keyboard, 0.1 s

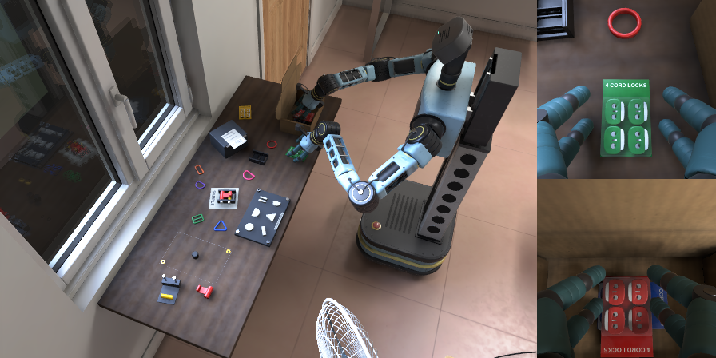R 102 1398 1452, -51 84 20, 36 0 93, 38, tips 19 -27 131, 19 27 131, -19 31 132, -19 -31 132. L 86 1414 1235, -50 82 27, 48 0 88, 68, tips 19 42 131, 19 -42 131, -19 -43 131, -19 42 131. Base. Camera 1439, -2 79 61, 100 2 0

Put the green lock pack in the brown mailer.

R> z15 thumb 0 -6 0 index 0 6 0 middle 0 6 3 ring 0 -5 3 L> x13 thumb 0 -6 0 index 0 6 0 middle 0 6 0 ring 0 -6 0
